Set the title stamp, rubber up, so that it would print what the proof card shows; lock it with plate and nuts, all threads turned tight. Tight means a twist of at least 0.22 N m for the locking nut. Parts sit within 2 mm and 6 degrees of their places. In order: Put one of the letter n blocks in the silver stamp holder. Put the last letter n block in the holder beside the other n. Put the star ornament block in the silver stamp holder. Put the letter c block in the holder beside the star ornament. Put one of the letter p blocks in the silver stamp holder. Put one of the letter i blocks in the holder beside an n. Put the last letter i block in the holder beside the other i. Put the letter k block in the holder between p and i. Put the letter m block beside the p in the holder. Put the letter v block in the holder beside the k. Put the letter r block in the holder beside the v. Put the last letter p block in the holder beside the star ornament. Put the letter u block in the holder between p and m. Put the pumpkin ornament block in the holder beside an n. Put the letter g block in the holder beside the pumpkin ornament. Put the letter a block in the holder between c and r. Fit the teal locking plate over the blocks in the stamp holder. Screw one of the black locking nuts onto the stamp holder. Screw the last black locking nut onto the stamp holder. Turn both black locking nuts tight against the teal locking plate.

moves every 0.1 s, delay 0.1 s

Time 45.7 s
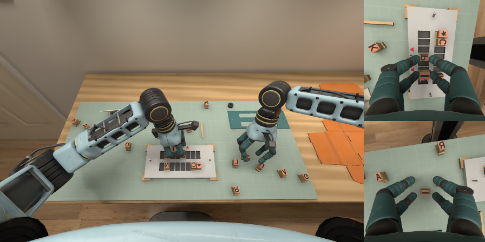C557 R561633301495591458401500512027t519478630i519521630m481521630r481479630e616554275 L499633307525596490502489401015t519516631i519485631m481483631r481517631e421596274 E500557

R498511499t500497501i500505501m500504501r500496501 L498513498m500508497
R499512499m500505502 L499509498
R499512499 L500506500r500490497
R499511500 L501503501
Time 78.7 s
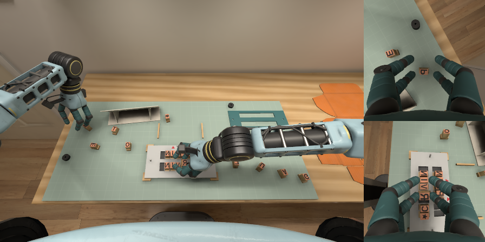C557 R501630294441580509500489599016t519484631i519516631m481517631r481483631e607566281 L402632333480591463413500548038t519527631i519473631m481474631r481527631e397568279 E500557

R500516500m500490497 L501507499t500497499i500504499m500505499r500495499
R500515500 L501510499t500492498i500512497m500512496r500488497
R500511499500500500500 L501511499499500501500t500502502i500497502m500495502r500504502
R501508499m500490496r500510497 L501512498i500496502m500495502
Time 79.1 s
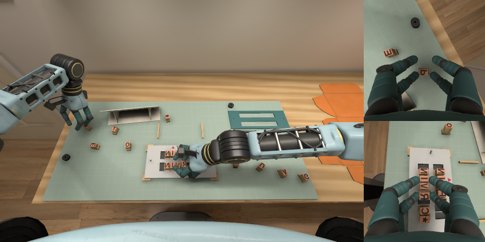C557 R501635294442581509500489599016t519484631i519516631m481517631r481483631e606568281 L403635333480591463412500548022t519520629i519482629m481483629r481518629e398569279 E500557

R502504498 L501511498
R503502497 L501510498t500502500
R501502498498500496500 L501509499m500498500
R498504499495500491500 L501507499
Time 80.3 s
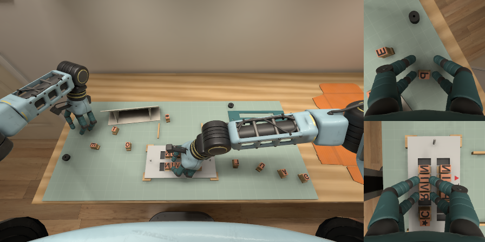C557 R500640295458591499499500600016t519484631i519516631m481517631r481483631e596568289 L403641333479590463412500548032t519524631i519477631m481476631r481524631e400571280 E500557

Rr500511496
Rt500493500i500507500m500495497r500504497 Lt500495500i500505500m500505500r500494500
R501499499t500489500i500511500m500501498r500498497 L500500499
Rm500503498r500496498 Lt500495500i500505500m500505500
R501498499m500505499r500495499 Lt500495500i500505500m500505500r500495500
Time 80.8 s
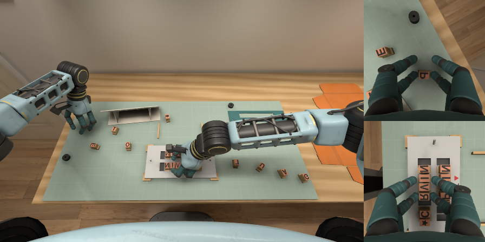C557 R500640295458591500499500600026t519479631i519521631m481517630r481482630e596568289 L403641333479590463412500548025t519521631i519479631m481479631r481521631e400571280 E500557

R501497499m500506500r500494500 Lt500495499i500508498m500508498r500492498
R501495499m500507501r500494501 Lt500497500i500502500m500503500r500498500
R500492499m500506502r500495502 Lt500495498i500508497m500509497r500490496
R500484499 L501495499t500500501i500498501m500502500r500499500
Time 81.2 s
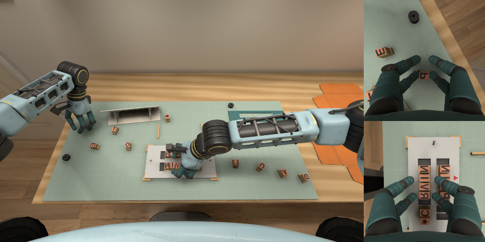C557 R500638295458591500499500600037t519473631i519527631m481524630r481475630e596567289 L403641333479590462412500548014t519516631i519486630m481482631r481517631e400571280 E500557

R501478499 L501490499
R506479498500495500500 L501482499t500502501m500502500r500499500
R512484498500489500500 L503475498500499500500m500503499
R523491497500478500500 L511471496501495500500m500504499r500497499
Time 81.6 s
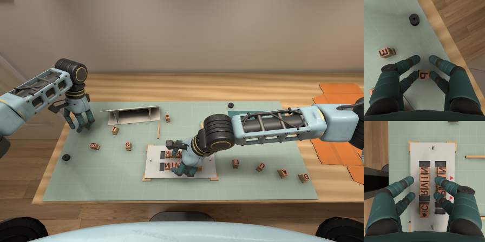C557 R501632295458591499496500600037t519473631i519527631m481527631r481473631e598565289 L403638333479590463412500548015t519516631i519484631m481482632r481518632e400570280 E500557

R533496496500469500500 L523471492501489500500
R542499496500460500500 L543479487502479500500
R549499495500455500500e519485488 L562488482503469500500m500504499r500496499e501504499
R552499495500451500500 L579495478504460501500e503505501
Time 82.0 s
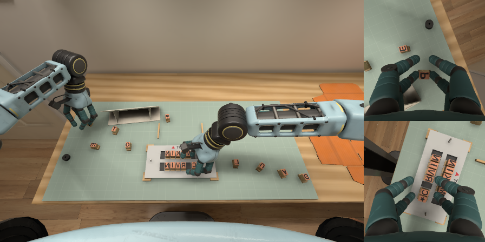C557 R510631294461591487467500594038t519473631i519527631m481527631r481473631e604560286 L409630331483591462408499539015t519516631i519484631m481482631r481518632e397569279 E500557

R554499495499449500500 L591499475504454502500m500505499e506508502
R555500496499449499500 L599500474504451502500r500495499
R556500497499449499500 L602500473503450502500r500495498
R556500497499449499500 L602500474503449502500
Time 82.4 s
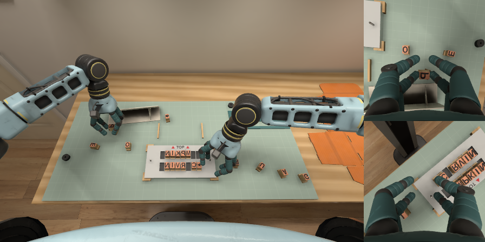C557 R530631292476591466417499556038t519473631i519527631m481527631r481473631e609556282 L442629323501593464401495484016t519516631i519484631m481483632r481518632e398571279 E500557

R556500497499448499500 L602500475503449503500m500505498r500494498
R557499498500448499500e505490496 L602500476502449503500
R557499499500448499500 L602500477502449503500m500506498
R557500500500449498500 L602500477501449503500r500494498
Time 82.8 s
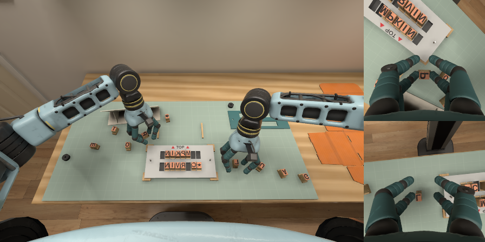C557 R549631291499591459400499501038t519473631i519527631m481527631r481473631e612554280 L475629316515595472426492433016t519516631i519484631m481483631r481517631e407579281 E500557

R556500501500449498500 L600500478501449504500m500506498
R552500501500452498500 L593500480500452504500r500493498
R547500501500457498500 L583500482500457503500e557513508
R536502501500466498500 L565503485500466502500m500507498
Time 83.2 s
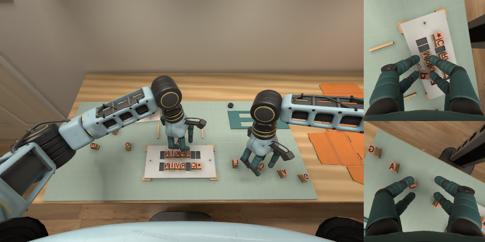C557 R567631292521591465415499447038t519473631i519527631m481527631r481473631e615551276 L507630310522596484474489404016t519516631i519484631m481483631r481517631e424586285 E500557

R526504501500475498500 L546506489500476501500
R515504501500485498500 L527506494500485500500r500493498
R506502500
Lr500492498
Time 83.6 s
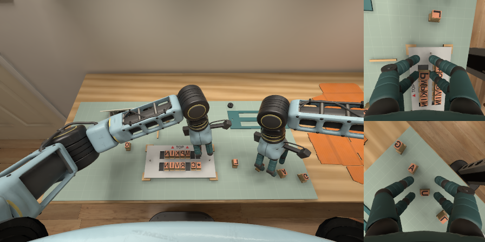C557 R575632293531591472432500426038t519473631i519527631m481527631r481473631e618551272 L522631307523597489501488401016t519516631i519484631m481483631r481517631e437589287 E500557

Lm500508497
hold
hold
hold
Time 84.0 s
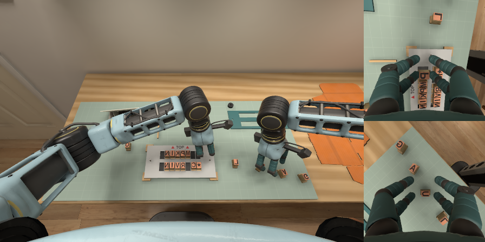C557 R576632293532591472433500425038t519473631i519527631m481527631r481473631e618551272 L523632307524597490502489401016t519516631i519484631m481483631r481517632e438589286 E500557

Lr500491497
R498499499 Lm500508497
hold
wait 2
R499502499i500499500m500499500r500501500 L498506499m500509497r500490496
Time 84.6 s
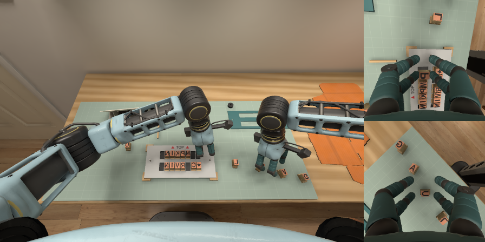C557 R576632293532591472433501426038t519473631i519527631m481527631r481473631e618551272 L523632307524597490502489401016t519516631i519484631m481483631r481517632e438589286 E500557

R499504499t500504499i500492498m500492498r500508498 L497513499501500499500
R498508499500501501500t500503500i500497500m500497500r500503500 L496516498
R498510499t500506499i500490498m500490498r500510498 L496515498
R498512499t500499501i500501501m500500501r500499501 L498511498
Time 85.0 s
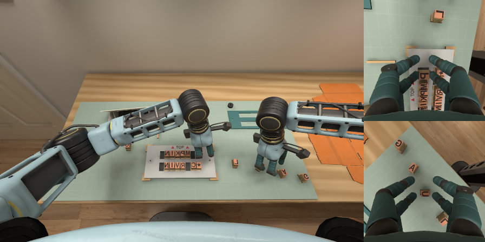C557 R576633293532591472433500426031t519476630i519523630m481523631r481477630e617551273 L522635307525596490502489401016t519516631i519484631m481483631r481517631e437590285 E500557

R498512499t500499501m500502501 L499508499
R498511499m500504501r500496501 L501504501
R499510499 L502502502500500499500m500510497r500490496
R499509499 L500501500502500496500
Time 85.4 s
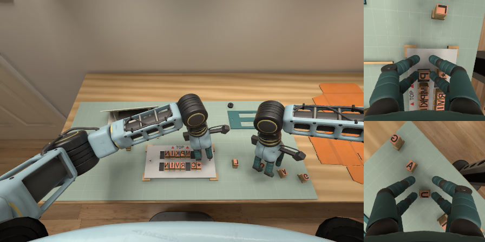C557 R575638293531591471433500426031t519476631i519523631m481523631r481477631e617553274 L522638307525596490502489401016t519516631i519484631m481483631r481517631e437591284 E500557

R499508499i500501500 L497502498505500491500r500489496
R499505499 L493504496508500487500r500489497
R499503499 L492504495510500484500
L493503495507500487500
